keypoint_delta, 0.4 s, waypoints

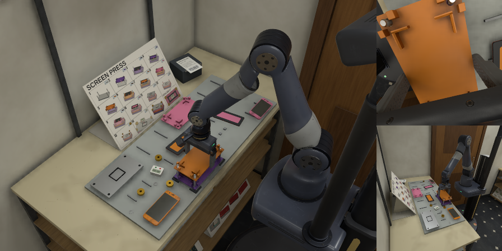R 36 1068 902, 0 100 0, -80 0 60, 99. Base. Camera 1153, 0 71 71, 100 1 0

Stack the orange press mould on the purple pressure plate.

R501505500492501505506501494 B500500500
